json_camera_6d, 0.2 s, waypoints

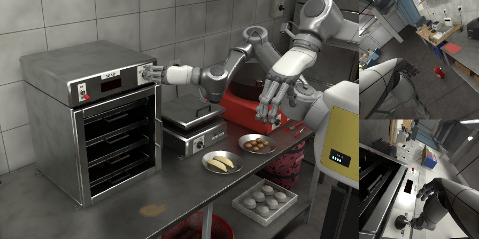R -92 -163 1427, -70 -21 68, -70 6 -71, 59, tips 12 14 134, 25 88 135, 7 89 135, -11 89 131. L 231 -26 923, -2 89 45, 71 -30 64, 104, tips 9 10 133, 25 -112 135, 7 -113 135, -11 -113 131. Camera 1787, 2 -89 -45
{"right": {"position": [-0.092, -0.163, 1.427], "rotation": [-0.107, 0.976, 0.192, -0.704, 0.062, -0.708], "gripper": 0.059, "thumb": [0.012, 0.014, 0.134], "index": [0.025, 0.088, 0.135], "middle": [0.007, 0.089, 0.135], "ring": [-0.011, 0.089, 0.131]}, "left": {"position": [0.231, -0.026, 0.923], "rotation": [-0.704, -0.330, 0.629, 0.710, -0.301, 0.636], "gripper": 0.104, "thumb": [0.009, 0.010, 0.133], "index": [0.025, -0.112, 0.135], "middle": [0.007, -0.113, 0.135], "ring": [-0.011, -0.113, 0.131]}}

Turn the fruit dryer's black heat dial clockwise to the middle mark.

{"right": {"position": [-0.092, -0.168, 1.403], "rotation": [-0.072, 0.986, 0.151, -0.713, 0.055, -0.700], "gripper": 0.059, "thumb": [0.012, 0.013, 0.134], "index": [0.025, 0.088, 0.135], "middle": [0.007, 0.089, 0.136], "ring": [-0.011, 0.090, 0.131]}, "left": {"position": [0.231, -0.026, 0.924], "rotation": [-0.704, -0.331, 0.628, 0.710, -0.300, 0.637], "gripper": 0.104, "thumb": [0.009, 0.010, 0.133], "index": [0.025, -0.112, 0.135], "middle": [0.007, -0.113, 0.135], "ring": [-0.011, -0.113, 0.131]}}
